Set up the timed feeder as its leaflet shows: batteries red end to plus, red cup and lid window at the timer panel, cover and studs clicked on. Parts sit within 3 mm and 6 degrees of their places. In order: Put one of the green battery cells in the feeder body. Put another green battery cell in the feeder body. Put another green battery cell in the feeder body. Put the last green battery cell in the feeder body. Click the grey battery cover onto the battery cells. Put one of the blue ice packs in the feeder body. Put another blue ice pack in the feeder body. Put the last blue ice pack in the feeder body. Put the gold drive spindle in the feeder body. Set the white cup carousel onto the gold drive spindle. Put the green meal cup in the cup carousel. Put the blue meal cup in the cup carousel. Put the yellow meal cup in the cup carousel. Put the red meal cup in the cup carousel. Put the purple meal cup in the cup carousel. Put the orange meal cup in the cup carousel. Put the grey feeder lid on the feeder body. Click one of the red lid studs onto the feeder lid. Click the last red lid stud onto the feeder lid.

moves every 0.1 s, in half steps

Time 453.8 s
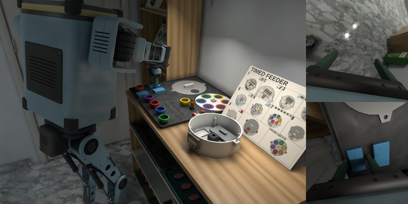C529 R499661600500600500542500409056e508587525 L348755529450576459414459529110e364637557

R500508500
hold
R500500500
R500500500500502500480
hold
hold
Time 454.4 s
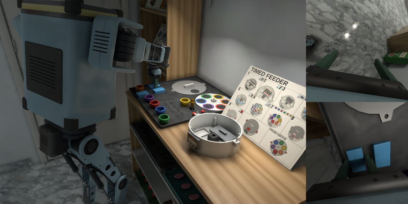C529 R499662600500600500542500409042e508587525 L348755529450576459414459529110e364637557

hold
hold
R500500500500500500494
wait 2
R500482500
R500460500
R503432497
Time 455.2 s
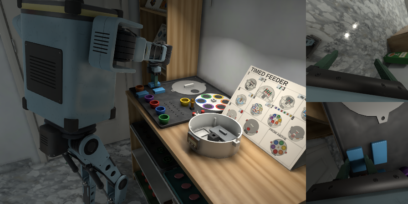C529 R499656600501600501542500409041e510586524 L348755529450576459414459529110e364637557

R504414489499504502500
R508406473499508502500
R516414455500514500500e569458461
R525436432498520499500e578468445
R530458413497524501500e580484428
